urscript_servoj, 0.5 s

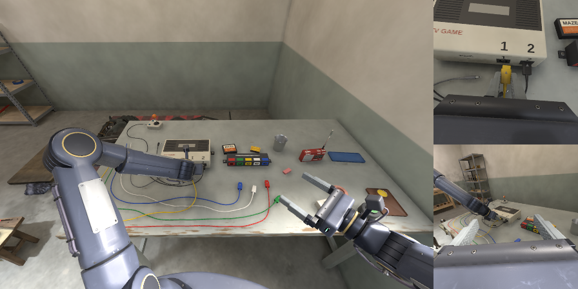R joints 24 -5 -7 141 84 68 34, 364 -160 287, 64 77 -7, 77 -64 -1, 110. L joints 25 44 33 112 61 -42 102, 567 219 54, 64 11 -76, 17 -99 0, 19. Torso joints 481. Camera 54 14 701, 73 12 -67, 17 -99 0
servoj([0.4206, -0.0829, -0.1183, 2.4592, 1.4636, 1.1863, 0.5983]) # right
rq_move(0) # right
servoj([0.4432, 0.7664, 0.5796, 1.9611, 1.0582, -0.7386, 1.7773]) # left
rq_move(210) # left
set_torso([0.481])

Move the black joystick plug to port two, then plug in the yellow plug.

servoj([0.4533, 0.8078, 0.5628, 1.9299, 1.0216, -0.7394, 1.7954]) # left
rq_move(254) # left
